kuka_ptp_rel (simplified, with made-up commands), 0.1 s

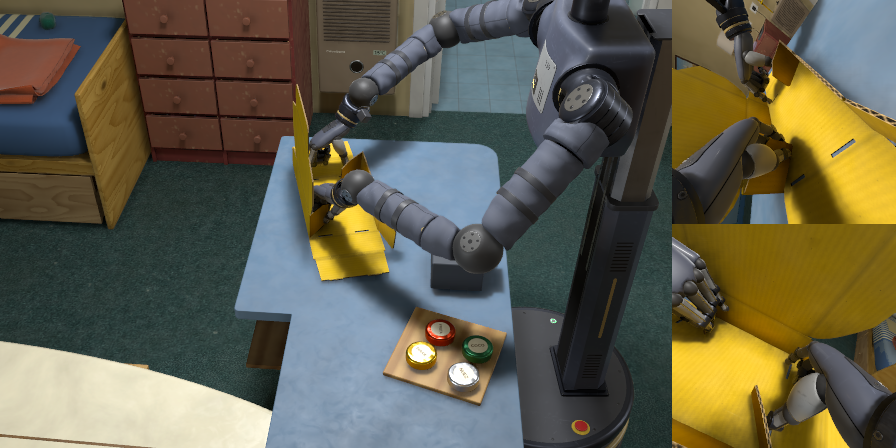R joints 54 42 -76 91 46 -44 51, 585 -137 24, -5 24 -97, 98 19 -1, 60, tips 16 -5 125, 15 97 126, 6 44 75, -10 41 66, -21 39 60. L joints 44 29 -60 86 60 -45 -40, 585 54 21, 34 1 -94, -22 97 -7, 0, tips 19 -58 121, 19 -75 125, 3 -57 128, -11 -51 119, -24 -86 110. Torso joints 749. Base. Camera 511 1544 1236, 3 -77 -63, -100 -2 -2

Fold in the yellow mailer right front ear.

R: PTP_REL {A1 0.62, A2 0.84, A3 -0.16, A4 -0.21, A5 0.19, A6 -0.88, A7 -1.41}
R: GRIP(60.1)
R: SET_thumb({thumb_x 0.5, thumb_y 0.8, thumb_z -1.0})
L: PTP_REL {A1 0.00, A2 0.01, A3 0.02, A4 -0.12, A5 0.16, A6 0.05, A7 -0.17}
